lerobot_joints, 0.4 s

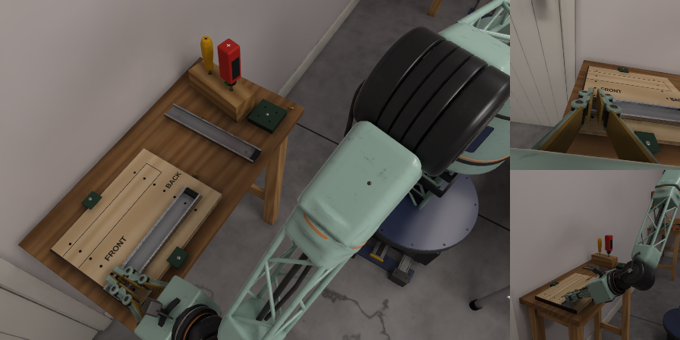R joints 1 68 77 -83 60 139, 1015 -312 53, 18 -86 -47, -98 -21 1, 8. Torso joints 147. Base. Camera 973 46 907, -35 -35 -87, -70 71 0
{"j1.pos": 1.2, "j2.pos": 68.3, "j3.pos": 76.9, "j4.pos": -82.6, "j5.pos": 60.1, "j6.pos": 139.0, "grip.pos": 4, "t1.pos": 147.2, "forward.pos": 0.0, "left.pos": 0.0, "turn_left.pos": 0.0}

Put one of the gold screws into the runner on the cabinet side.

{"j1.pos": 1.4, "j2.pos": 68.5, "j3.pos": 76.8, "j4.pos": -82.8, "j5.pos": 59.9, "j6.pos": 139.1, "grip.pos": 3, "t1.pos": 147.2, "forward.pos": 0.1, "left.pos": -0.1, "turn_left.pos": 0.0}
